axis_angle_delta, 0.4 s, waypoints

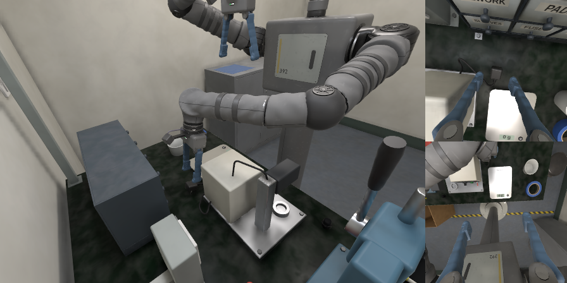R 327 -94 439, 0 0 -100, 3 -100 0, 124. L 584 -82 92, 19 -1 -98, -14 -99 -1, 64. Camera 842 383 553, -52 -66 -54, -75 65 -7

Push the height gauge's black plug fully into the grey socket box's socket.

right position: 0.0 0.0 0.0
left position: 0.7 0.0 -4.7; rotation: -0.74 0.36 -0.57 0.9; gripper: 5.3
